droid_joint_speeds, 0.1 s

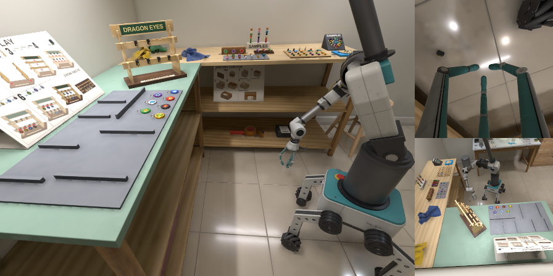R joints 28 61 -52 90 -128 37 141, 373 -321 136, 6 13 -99, 38 92 14, 28, tips 0 -20 199, 18 10 199, -18 10 200. Torso joints 25. Base. Camera 263 849 1143, 46 -67 -58, -84 -54 -5

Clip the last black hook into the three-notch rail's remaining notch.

[0.02, 0.01, -0.04, -0.23, 0.18, -0.10, -0.23, 0.84, 0.000, 0.000, 0.000, 0.000, 0.000, 0.000, 0.000, 0.000, 0.000, 0.000, 0.000, 0.000, 0.00]
